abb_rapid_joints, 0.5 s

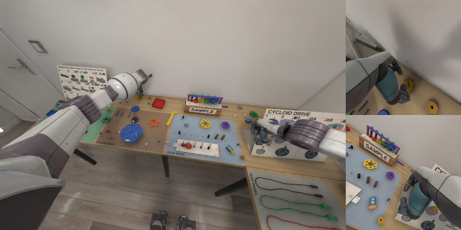R joints 77 86 -92 130 37 -51 64, 502 -382 150, 0 0 -100, 100 0 0, 10, tips 24 37 133, 26 80 135, 9 54 93. L joints 70 32 -66 54 28 -79 91, 877 438 40, -1 0 -100, -41 -91 0, 19, tips 24 -31 133, 25 -86 135, 9 -54 93. Torso joints 554. Base. Head 9 50. Camera 124 11 710, 64 10 -76, 15 -99 0
T_ROB_R: MoveAbsJ [77.0,86.0,-92.1,130.4,37.0,-50.6,64.5], vmax, fine, tool0;
T_ROB_R: g_MoveTo 10.0;
T_ROB_R: Set_thumb [23.8,36.7,133.4];
T_ROB_R: Set_index [26.0,79.8,134.9];
T_ROB_R: Set_middle [8.6,54.4,92.8];
T_ROB_L: MoveAbsJ [70.3,32.5,-66.1,53.5,28.2,-79.0,90.6], vmax, fine, tool0;
T_ROB_L: g_MoveTo 18.9;
T_ROB_L: Set_thumb [24.0,-30.6,133.2];
T_ROB_L: Set_index [25.3,-85.5,134.9];
T_ROB_L: Set_middle [8.8,-54.3,92.5];
Set_torso [554.2];
Set_base [0.0,0.0,0.0];
Set_head [8.5,49.8];

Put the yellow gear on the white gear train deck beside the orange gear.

T_ROB_R: Set_thumb [23.9,36.7,133.5];
T_ROB_R: Set_index [26.0,80.0,134.8];
T_ROB_R: Set_middle [8.6,54.7,92.4];
T_ROB_L: MoveAbsJ [67.8,33.2,-66.4,54.0,27.2,-73.9,88.5], vmax, fine, tool0;
T_ROB_L: g_MoveTo 19.4;
T_ROB_L: Set_thumb [24.0,-30.1,133.2];
T_ROB_L: Set_index [25.2,-85.4,134.9];
T_ROB_L: Set_middle [8.8,-54.9,92.0];
